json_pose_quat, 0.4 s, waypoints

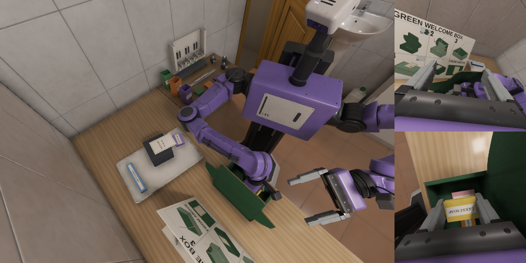R 472 19 110, 9 26 -96, 94 -33 0, 61. L 521 98 350, 60 -71 -36, -61 -70 37, 94. Base. Camera 740 -88 844, -49 -27 -83, -46 89 -2
{"right": {"position": [0.472, 0.019, 0.110], "rotation": [0.078, -0.807, -0.574, -0.115], "gripper": 0.061}, "left": {"position": [0.521, 0.098, 0.350], "rotation": [0.337, 0.803, -0.189, 0.453], "gripper": 0.094}, "base": [0.000, 0.000, 0.000]}

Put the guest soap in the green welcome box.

{"right": {"position": [0.477, 0.019, 0.067], "rotation": [0.080, -0.807, -0.574, -0.115], "gripper": 0.052}}
